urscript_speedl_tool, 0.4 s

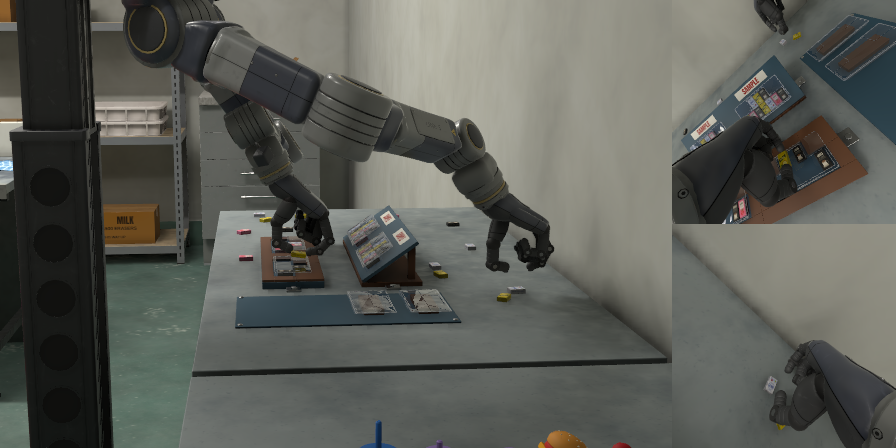R 287 375 1511, 0 100 0, 97 0 23, 16, tips 17 25 106, 17 69 108, 7 44 75, -10 40 66, -21 39 59. L -63 372 1628, -16 99 -2, -98 -16 -8, 11, tips 17 -28 107, 18 -64 108, 6 -45 64, -10 -42 58, -22 -41 52. Base. Camera 407, 0 19 98, 100 0 0

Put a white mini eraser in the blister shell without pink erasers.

speedl(in_tool([0.007, 0.001, 0.018, 0.00, 0.00, 0.03]), a=5) # right
rq_move(212) # right
set_thumb([0.000, 0.000, 0.000]) # right
set_index([0.000, 0.000, 0.000]) # right
set_middle([0.000, 0.000, 0.000]) # right
set_ring([0.000, 0.000, 0.000]) # right
set_little([0.000, 0.000, 0.000]) # right
speedl(in_tool([0.003, -0.002, 0.016, 0.00, 0.00, -0.02]), a=5) # left
rq_move(255) # left
set_thumb([0.000, 0.000, 0.000]) # left
set_index([0.000, 0.000, 0.000]) # left
set_middle([0.000, 0.000, 0.000]) # left
set_ring([0.000, 0.000, 0.000]) # left
set_little([0.000, 0.000, 0.000]) # left
set_base([0.000, 0.000, 0.000])
